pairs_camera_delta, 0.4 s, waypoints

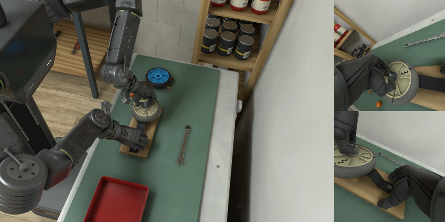R -116 93 979, 4 28 96, 97 20 -10, 65, tips 12 0 104, 17 78 106, 3 78 105, -11 79 102, -24 80 90. L -79 -25 1004, -7 61 79, -91 29 -30, 3, tips 14 -28 90, 15 -49 92, 6 -38 53, -8 -35 47, -18 -35 43. Base. Camera 886, 5 -61 -79

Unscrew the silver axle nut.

R: position x=-1 y=+4 z=+4 rotation rx=+0.7 ry=-0.9 rz=+0.8 grip=-1 thumb thumb_x=+0 thumb_y=+0 thumb_z=+0 index index_x=+0 index_y=+0 index_z=-1 middle middle_x=+0 middle_y=-1 middle_z=+0 ring ring_x=-2 ring_y=-3 ring_z=+1 little little_x=+0 little_y=+0 little_z=+0 | L: position x=-1 y=+2 z=-1 rotation rx=+2.9 ry=-22.8 rz=-30.6 grip=-3 thumb thumb_x=+2 thumb_y=-14 thumb_z=-7 index index_x=+3 index_y=+15 index_z=-10 middle middle_x=+0 middle_y=+0 middle_z=+0 ring ring_x=+0 ring_y=-1 ring_z=-1 little little_x=+1 little_y=+1 little_z=+1 | base forward=+0 left=+0 turn_left=+0.0
